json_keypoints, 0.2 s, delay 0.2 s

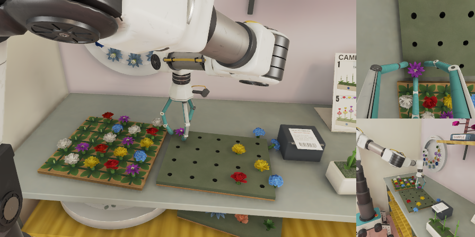R 595 -269 30, 0 0 -100, -80 60 0, 51, tips 0 -31 200, 28 17 199, -27 16 200. Base. Camera -250 -329 604, 85 7 -52, 9 -100 1
{"arm": {"points": [595.4, -269.3, 150.3, 623.4, -290.2, 30.2, 566.5, -247.8, 30.5], "thumb": [0.0, -31.1, 199.8], "index": [28.5, 16.5, 199.4], "middle": [-27.4, 15.8, 199.5]}, "base": [0.0, 0.0, 0.000]}

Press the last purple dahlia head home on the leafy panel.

{"arm": {"points": [595.2, -269.1, 149.9, 619.5, -287.2, 29.8, 570.1, -250.5, 30.1], "thumb": [0.0, -26.1, 199.8], "index": [24.4, 14.3, 199.4], "middle": [-23.4, 13.8, 199.5]}, "base": [0.0, 0.1, 0.000]}
